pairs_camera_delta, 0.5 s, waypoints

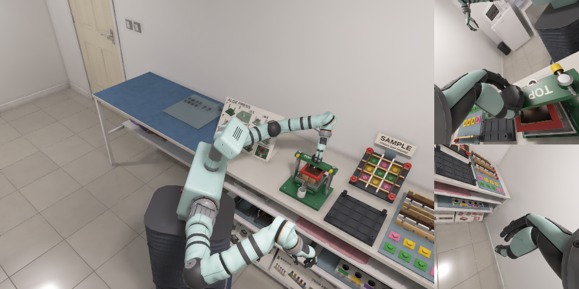R 284 399 1019, -3 80 61, 100 7 -4, 17, tips 13 24 105, 20 54 105, 5 54 105. L 529 68 1597, -2 79 61, 29 -58 76, 44, tips 12 -11 104, 20 -67 105, 5 -67 105. Base. Camera 1240, 3 -79 -61

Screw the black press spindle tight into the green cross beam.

R: position x=+0 y=+0 z=+0 rotation rx=+0.3 ry=+0.0 rz=+0.0 grip=+1 thumb thumb_x=+0 thumb_y=+0 thumb_z=+0 | L: rotation rx=+0.8 ry=-26.3 rz=-18.9 grip=+7 thumb thumb_x=+0 thumb_y=+3 thumb_z=+0 index index_x=+0 index_y=-4 index_z=+0 middle middle_x=+0 middle_y=-4 middle_z=+0 | base forward=+0 left=+0 turn_left=+0.0
